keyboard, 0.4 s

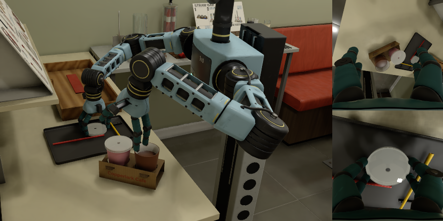R -253 751 1250, 0 100 0, 79 0 61, 77, tips 20 -46 131, 19 48 131, -19 48 131, -19 -47 131. L -89 497 826, -28 94 20, -76 -35 55, 112, tips 19 65 131, 19 -66 132, -19 -66 131, -19 66 131. Base. Camera 769, 2 47 88, 100 -5 0

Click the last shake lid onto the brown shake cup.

R> d28 r49 x15
